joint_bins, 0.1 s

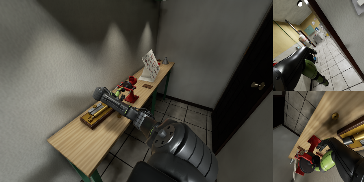R joints 37 37 -16 75 -14 -101 -101, 486 -599 149, 1 -100 0, 0 0 -100, 53, tips 13 11 124, 23 79 125, 6 79 125, -10 40 66, -21 39 60. L joints 46 60 -16 119 46 -77 34, 533 333 342, 46 1 -89, -89 -1 -46, 72, tips 15 13 123, 15 -106 124, 6 -43 74, -10 -40 66, -22 -39 59. Torso joints 425. Base. Head -60 34. Camera 68 -76 613, 41 -72 -56, -87 -50 0

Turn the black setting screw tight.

124 130 130 135 129 125 127 132 129 129 128 128 128 128 128 128 128 128 128 128 128 128 128 128 128 128 128 128 128 128 192 128 128 128 128 128 128 128 128 128 128 128 128 128 128 128 128 128 128 128 128 128
